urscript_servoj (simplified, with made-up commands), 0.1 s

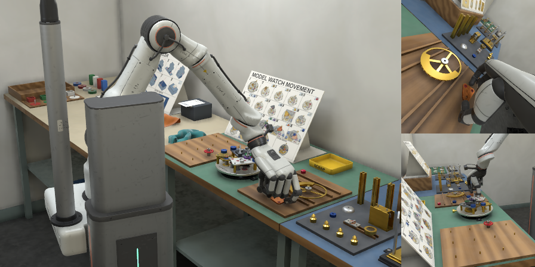R joints 91 23 118 -72 46 102, -63 -530 9, 0 2 -100, -92 -39 -1, 32, tips 22 29 156, 23 101 156, 9 64 89, -14 61 80, -31 60 72. Torso joints 519. Base. Camera -1591 372 872, 87 -36 -34, -38 -92 0
servoj([1.5892, 0.4066, 2.0646, -1.2532, 0.7970, 1.7839])
rq_move(195)
set_thumb([0.022, 0.029, 0.156])
set_index([0.023, 0.101, 0.156])
set_middle([0.009, 0.064, 0.089])
set_ring([-0.014, 0.061, 0.080])
set_little([-0.031, 0.060, 0.072])
set_torso([0.519])
set_base([0.000, 0.000, 0.0000])

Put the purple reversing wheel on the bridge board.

servoj([1.5882, 0.3713, 2.0620, -1.2222, 0.8210, 1.7293])
rq_move(192)
set_thumb([0.022, 0.028, 0.156])
set_index([0.023, 0.102, 0.157])
set_middle([0.009, 0.063, 0.092])
set_ring([-0.014, 0.060, 0.081])
set_little([-0.031, 0.059, 0.074])
